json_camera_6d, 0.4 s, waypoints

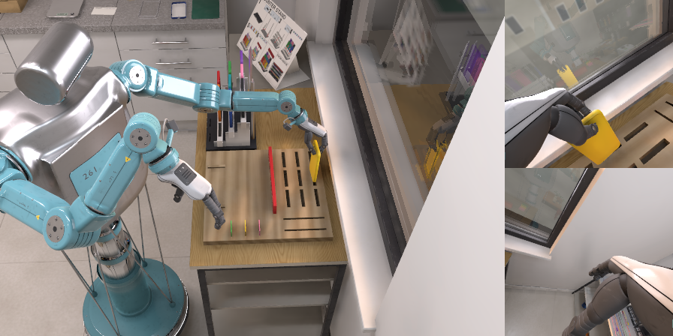R -120 91 1071, 1 67 75, 84 40 -36, 96, tips 15 -12 123, 21 106 124, 4 106 125. L 230 -59 1774, 4 84 55, -100 2 4, 0, tips 17 -44 122, 21 -56 123, 3 -54 123. Base. Camera 1466, 0 -67 -75
{"right": {"position": [-0.120, 0.091, 1.071], "rotation": [0.536, -0.632, 0.559, 0.844, 0.397, -0.360], "gripper": 0.096, "thumb": [0.015, -0.012, 0.123], "index": [0.021, 0.106, 0.124], "middle": [0.004, 0.106, 0.125]}, "left": {"position": [0.230, -0.059, 1.774], "rotation": [-0.024, 0.549, -0.836, -0.999, 0.016, 0.040], "gripper": 0.000, "thumb": [0.017, -0.044, 0.122], "index": [0.021, -0.056, 0.123], "middle": [0.003, -0.054, 0.123]}, "base": [0.000, 0.000, 0.000]}

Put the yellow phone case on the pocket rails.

{"right": {"position": [-0.120, 0.091, 1.071], "rotation": [0.536, -0.632, 0.559, 0.844, 0.397, -0.360], "gripper": 0.096, "thumb": [0.015, -0.012, 0.123], "index": [0.021, 0.106, 0.124], "middle": [0.004, 0.106, 0.125]}, "left": {"position": [0.165, -0.102, 1.758], "rotation": [-0.032, 0.538, -0.843, -0.998, 0.029, 0.057], "gripper": 0.000, "thumb": [0.018, -0.051, 0.119], "index": [0.021, -0.051, 0.121], "middle": [0.004, -0.051, 0.122]}, "base": [0.000, 0.000, 0.000]}
